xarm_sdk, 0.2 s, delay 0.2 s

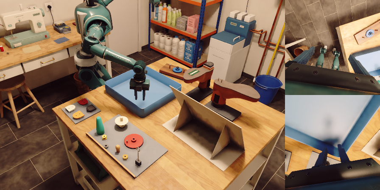R 245 -679 112, 0 0 -100, 95 -32 0, 34. L 505 35 374, 0 0 -100, 0 -100 0, 110. Base. Camera 34 -1804 985, 16 79 -60, 98 -20 0
right.set_servo_cartesian([245.2, -679.5, 111.9, 179.8, 0.1, 71.2])
right.set_gripper_position(262)
left.set_servo_cartesian([504.7, 34.9, 374.3, 180.0, 0.0, 0.0])
left.set_gripper_position(850)
base.move(0.0, 0.0, 0.0)

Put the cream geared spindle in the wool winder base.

right.set_servo_cartesian([173.4, -754.2, 112.7, 180.2, 0.0, 76.3])
left.set_servo_cartesian([504.8, 34.7, 374.3, 180.0, 0.0, 0.0])
base.move(-0.1, 0.0, 0.0)
